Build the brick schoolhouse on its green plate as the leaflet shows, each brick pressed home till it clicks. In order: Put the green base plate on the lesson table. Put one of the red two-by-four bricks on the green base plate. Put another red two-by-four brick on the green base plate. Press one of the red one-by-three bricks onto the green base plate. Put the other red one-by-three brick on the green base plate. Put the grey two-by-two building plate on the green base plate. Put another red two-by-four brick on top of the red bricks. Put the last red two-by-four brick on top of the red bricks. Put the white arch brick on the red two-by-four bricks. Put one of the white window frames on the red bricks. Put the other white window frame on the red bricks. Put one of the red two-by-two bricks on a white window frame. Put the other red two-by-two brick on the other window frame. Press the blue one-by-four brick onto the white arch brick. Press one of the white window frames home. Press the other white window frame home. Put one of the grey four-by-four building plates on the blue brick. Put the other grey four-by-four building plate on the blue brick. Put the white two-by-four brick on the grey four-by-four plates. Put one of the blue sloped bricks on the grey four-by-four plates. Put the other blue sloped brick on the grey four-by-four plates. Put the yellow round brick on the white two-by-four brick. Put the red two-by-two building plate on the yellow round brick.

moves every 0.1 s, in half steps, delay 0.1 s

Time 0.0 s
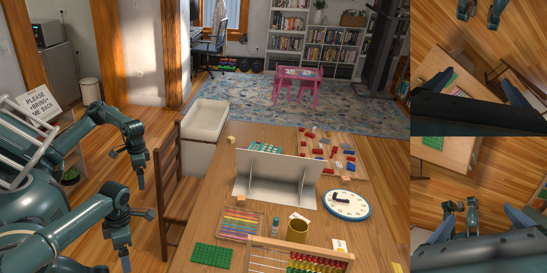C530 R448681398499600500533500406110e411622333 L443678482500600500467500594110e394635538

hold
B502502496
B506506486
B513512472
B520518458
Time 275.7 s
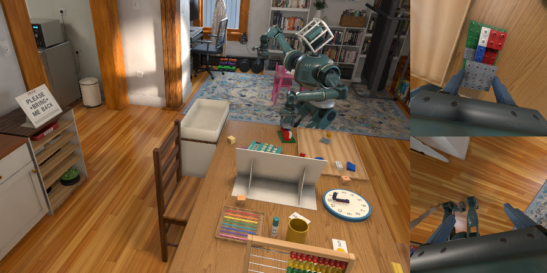C530 R623681871501600500466500594110e659621936 L646738713500600501400500500063e719671700

L502532500
hold
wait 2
L502514500
L502504500500500500510
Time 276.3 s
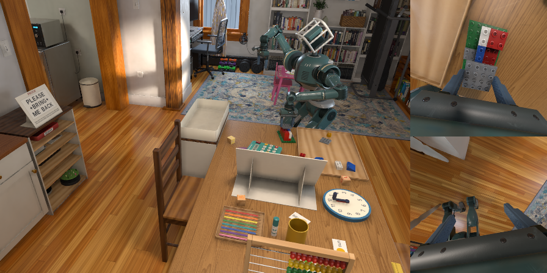C530 R623681871501600500466500594110e659622936 L646739713500600500400500500063e719671700

L502500500500500500508
L500500500
hold
L500496500
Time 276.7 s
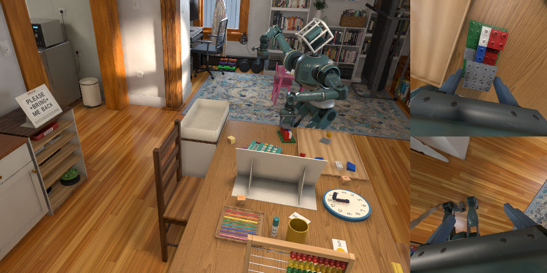C530 R623681871501600500466500594110e659622936 L646739713500600500400500500071e719671700

L500480500
L504462499500502500500
L532468488500510500500
L562484476500520500507
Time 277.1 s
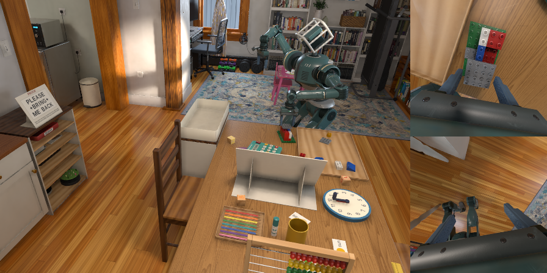C530 R623681871501600500466500594110e659622936 L646735713500600500400500500071e720670700

L585494467500526500500
L598498463500530500500
L602500461500532498500
L602502461500532498500
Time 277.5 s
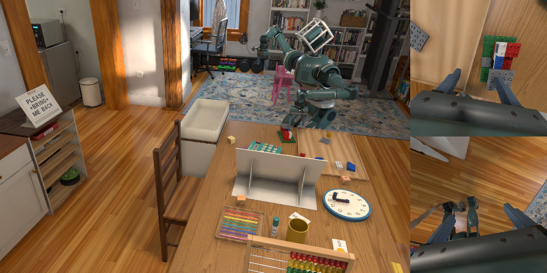C530 R623681871501600500466500594110e659622936 L663733707499600500402499518078e738671700

L600504461500530500500
L600510461500530500500
L600522463500532498500e585514542
L596532464500530498500e579516543
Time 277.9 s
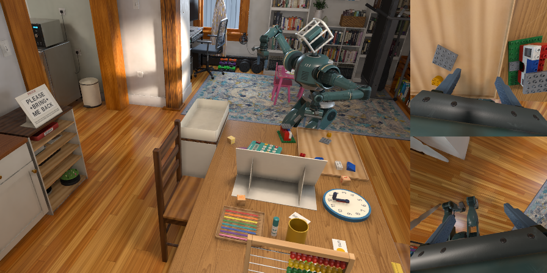C530 R623681871501600500466500594110e659622936 L685734698499600500409499541078e760673707

L581536470500526500500
L566534474500522500500
L549528480500516498500
L532522486500510498500
